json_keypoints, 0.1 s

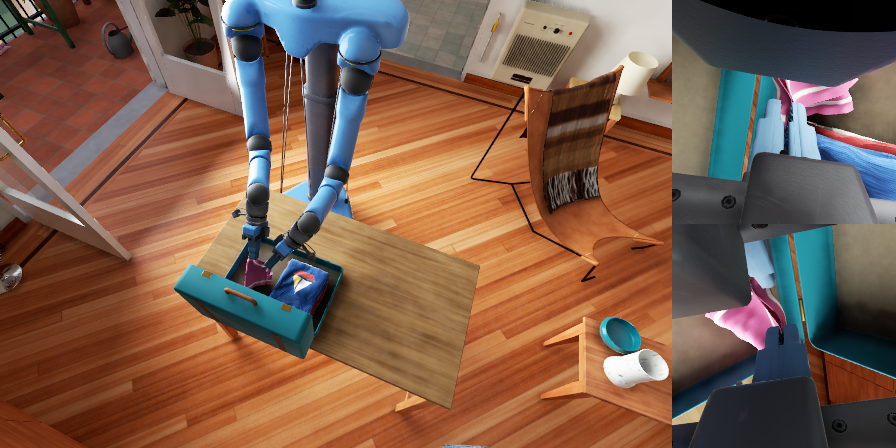R 684 94 203, 59 13 -80, 80 0 60, 2. L 683 155 181, 53 -45 -72, -80 0 -60, 7. Base. Camera 1097 530 1310, -50 -17 -85, -39 92 4
{"right": {"points": [613.4, 78.8, 298.6, 675.4, 93.9, 196.4, 693.1, 94.0, 209.5]}, "left": {"points": [618.9, 208.7, 267.6, 671.7, 154.8, 173.3, 693.6, 154.8, 189.5]}, "base": [0.0, 0.0, 0.000]}

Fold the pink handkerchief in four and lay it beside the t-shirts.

{"right": {"points": [610.3, 65.2, 298.2, 672.5, 81.6, 196.4, 688.7, 81.7, 208.3]}, "left": {"points": [615.6, 196.5, 268.8, 668.8, 143.6, 174.2, 689.9, 143.6, 189.6]}, "base": [0.1, -0.2, 0.000]}
